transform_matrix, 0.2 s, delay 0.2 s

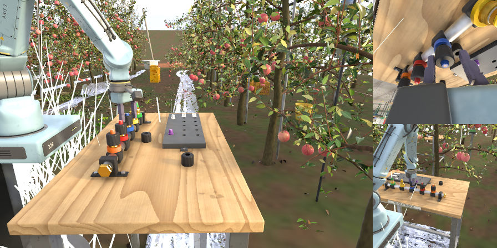R 441 -52 943, 1 0 -100, 56 83 0, 44. Camera 638 -800 1155, 1 95 -30, 100 -1 0
matrix: -0.832 0.555 0.006 0.441 0.555 0.832 -0.002 -0.052 -0.006 0.002 -1.000 0.943; gripper: 0.044

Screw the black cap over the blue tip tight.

matrix: -0.839 0.545 0.006 0.441 0.545 0.839 -0.001 -0.052 -0.005 0.002 -1.000 0.942; gripper: 0.025
